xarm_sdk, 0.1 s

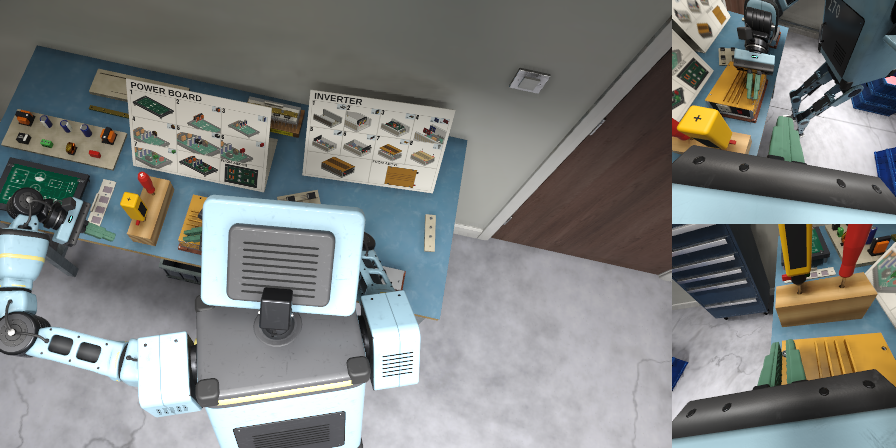R 445 225 103, 19 80 -57, 97 -23 1, 8. L 414 401 258, -29 -77 -58, -94 35 0, 0. Base. Camera -147 -10 1738, 33 -11 -94, -15 -99 6
right.set_servo_cartesian([444.9, 225.2, 103.4, 179.3, -55.0, 77.4])
right.set_gripper_position(61)
left.set_servo_cartesian([414.4, 401.5, 257.5, -179.8, -54.9, -110.9])
left.set_gripper_position(0)
base.move(0.0, 0.0, 0.0)

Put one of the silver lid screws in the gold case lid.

right.set_servo_cartesian([444.5, 233.7, 100.4, 179.2, -55.0, 77.5])
right.set_gripper_position(0)
left.set_servo_cartesian([414.5, 401.2, 257.7, -179.8, -54.9, -110.9])
base.move(0.0, 0.2, 0.0)
